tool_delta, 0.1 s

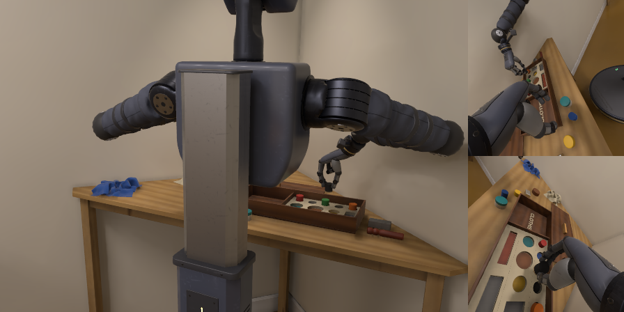R 336 430 1375, 0 100 0, -72 0 69, 19, tips 15 27 125, 24 61 127, 6 61 125, -10 43 56, -22 42 51. L -21 357 1363, 0 100 0, -96 0 27, 46, tips 15 -16 124, 23 -77 126, 6 -77 125, -10 -40 66, -21 -39 60. Base. Camera 550, 0 24 97, 100 -1 0

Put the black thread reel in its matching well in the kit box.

R473489502500500501486t502515496i498490497m500495498r500500500l500500500 L500500500500500500499t500500500i500500500m500500500r500500500l500500500 B500500500
